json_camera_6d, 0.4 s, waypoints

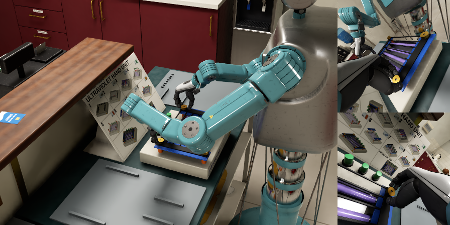R 67 -27 1745, 2 83 56, -79 -33 52, 28, tips 11 26 124, 24 69 125, 6 70 125. L -32 102 1555, 2 83 56, -70 41 -59, 24, tips 18 -28 123, 24 -66 124, 7 -68 125. Base. Camera 1070, -2 -83 -56
{"right": {"position": [0.067, -0.027, 1.745], "rotation": [-0.614, 0.454, -0.646, -0.789, -0.331, 0.517], "gripper": 0.028, "thumb": [0.011, 0.026, 0.124], "index": [0.024, 0.069, 0.125], "middle": [0.006, 0.070, 0.125]}, "left": {"position": [-0.032, 0.102, 1.555], "rotation": [0.719, 0.375, -0.586, -0.695, 0.413, -0.589], "gripper": 0.024, "thumb": [0.018, -0.028, 0.123], "index": [0.024, -0.066, 0.124], "middle": [0.007, -0.068, 0.125]}, "base": [0.000, 0.000, 0.000]}

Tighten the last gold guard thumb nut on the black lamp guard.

{"right": {"position": [0.074, -0.063, 1.732], "rotation": [-0.520, 0.487, -0.701, -0.854, -0.278, 0.440], "gripper": 0.049, "thumb": [0.015, 0.014, 0.124], "index": [0.024, 0.079, 0.125], "middle": [0.006, 0.079, 0.125]}, "left": {"position": [-0.033, 0.080, 1.524], "rotation": [0.795, 0.325, -0.513, -0.607, 0.453, -0.653], "gripper": 0.046, "thumb": [0.016, -0.016, 0.124], "index": [0.024, -0.078, 0.125], "middle": [0.007, -0.079, 0.125]}, "base": [0.000, 0.000, 0.000]}
